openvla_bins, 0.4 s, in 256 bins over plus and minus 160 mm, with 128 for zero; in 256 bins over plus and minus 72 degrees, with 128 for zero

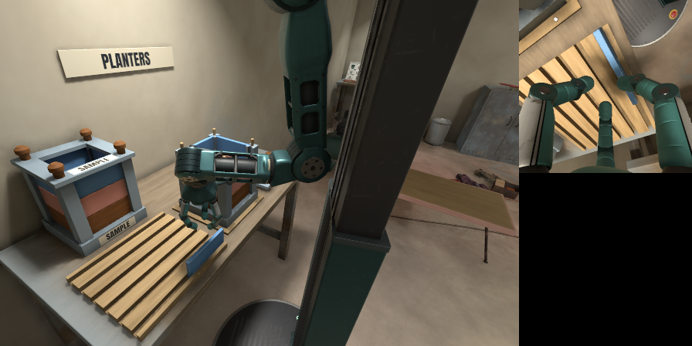R -166 143 727, -5 86 51, 2 52 -86, 34, tips 0 -25 153, 22 13 152, -22 13 153. Base. Camera 1398, 6 -86 -50

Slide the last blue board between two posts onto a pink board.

130 161 132 128 128 128 59 128 128 128 128 128 128 128 128 128 128 128 128
